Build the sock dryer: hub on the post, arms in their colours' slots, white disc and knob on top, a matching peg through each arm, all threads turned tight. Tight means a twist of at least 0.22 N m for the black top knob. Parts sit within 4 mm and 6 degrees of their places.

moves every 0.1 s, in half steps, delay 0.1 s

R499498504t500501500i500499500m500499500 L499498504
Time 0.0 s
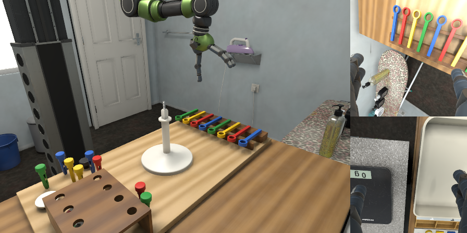C524 R333549335500600500581500441126t500425646i512574647m488574647e343484411 L535544465539588472429548552126t500575645i512426647m488426647e456482523

R494504508500500492500t500509500i500491500m500491500 L497508521499514494500
R486514512500500477500t500507502i500498501m500498501 L493522551497538488500
R476526519499500457500t500513504i500491503m500491503 L479534588499564482500
R466534527495500439500t500503499i500497499m500497499 L461540622502586477500
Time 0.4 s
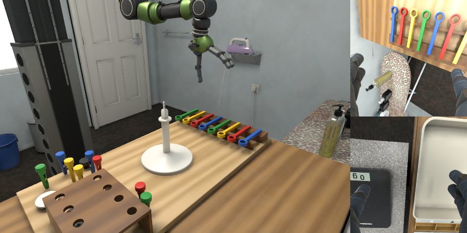C524 R333550335506600501580495441120t500432647i512569647m488569647e341484411 L535546469538586467437551559126t500575645i512426647m488426647e454484525

R459534533489500426500t500499498 L443538641508594475500
R458530536481500418500t500497497 L429532648514592476500
R456522538473502418500t500500499i500501499m500501499 L418522647521586478500
R457514540466504418500t500512502i500492502m500492502 L413516644527580483500
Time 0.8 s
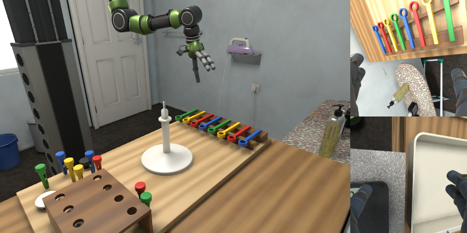C524 R327556340545589495571460442113t500434646i512565647m488565647e331488416 L526552490529583453481553583126t500575645i512426647m488426647e440498541

R458506544459508422500t500502500i500497500m500497500 L410508641529574486500
R457498550454512425500t500507501i500493501m500493501 L407502637532570490500
R457492558447518431500t500496499i500503499m500503499 L405496638535566493500
R455488565442524436500i500502499m500502499 L405490636538562494500
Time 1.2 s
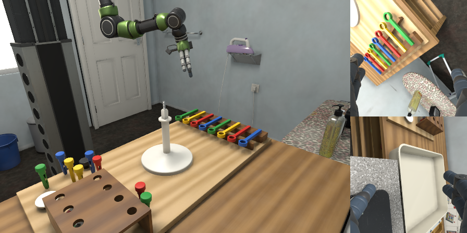C524 R321556346578558476543423453101t500441647i512559647m488559647e321493427 L511554512517589458521539590126t500575645i512426647m488426647e421505553

R455484574439530441500t500496499i500503499m500503499 L404484634541558498500
R454482578437534446500 L404476632541554500500
R454478580439540454500 L405470630542552502500
R454476580440542460500 L405462628542550504500
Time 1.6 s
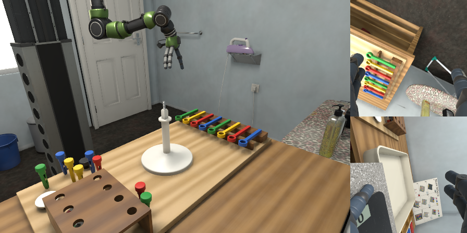C524 R314553357585518450508403479108t500437646i512562647m488562647e319500444 L495551534507596474550519584126t500575645i512426647m488426647e404506561

R459476573446542468500 L412460617540544504500
R466480560457536476500 L423460602538536505500
R476486543469526485500 L445470574528526505500
R488492524 L468482543517514504500
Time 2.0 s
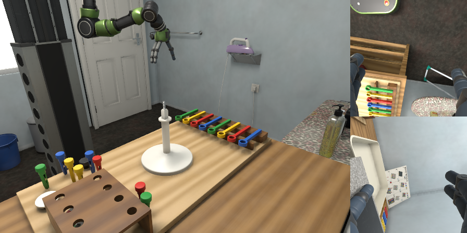C524 R307549368572488432490401507108t500437646i512562647m488562647e324504458 L481545553502600495569503572126t500575645i512426647m488426647e388505565

hold
hold
R500498500500502500500
hold
